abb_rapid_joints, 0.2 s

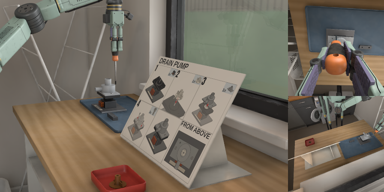R joints -37 123 90 55 62 108 -13, 811 55 267, 1 0 -100, -16 -99 0, 31. Torso joints 619. Base. Camera -20 -1272 403, 58 78 -22, 80 -60 0
MoveAbsJ [-37.5,123.1,89.8,55.4,62.1,107.9,-13.1], vmax, fine, tool0;
g_MoveTo 30.6;
Set_torso [619.3];
Set_base [0.0,0.0,0.0];

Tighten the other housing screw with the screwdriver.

MoveAbsJ [-39.6,124.4,91.3,57.2,60.0,106.6,-37.8], vmax, fine, tool0;
g_MoveTo 0.0;
Set_base [-0.1,0.0,0.0];
